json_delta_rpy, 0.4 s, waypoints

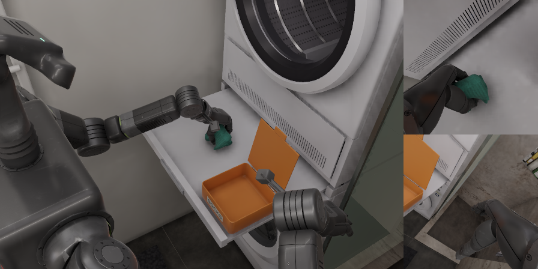R 431 -297 199, 0 0 -100, 100 0 0, 96, tips 15 -12 123, 21 106 124, 4 106 125, -13 107 122, -28 104 102. L 553 187 16, 0 0 -100, -100 0 0, 19, tips 15 -30 123, 21 -64 125, 4 -64 125, -12 -62 121, -28 -64 110. Base. Camera -19 -526 932, 41 58 -70, 82 -57 1

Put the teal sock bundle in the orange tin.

{"left": {"position": {"x": -1.0, "y": -0.8, "z": 26.1}, "grip": 0.15, "thumb": {"thumb_x": 0.4, "thumb_y": -1.7, "thumb_z": 0.1}, "index": {"index_x": -0.1, "index_y": 2.8, "index_z": -0.5}, "middle": {"middle_x": 0.0, "middle_y": 2.0, "middle_z": -0.2}, "ring": {"ring_x": 0.0, "ring_y": 2.8, "ring_z": 0.0}, "little": {"little_x": 0.0, "little_y": 3.0, "little_z": 0.0}}, "base": {"forward": -0.1, "left": 0.1, "turn_left": 0.0}}
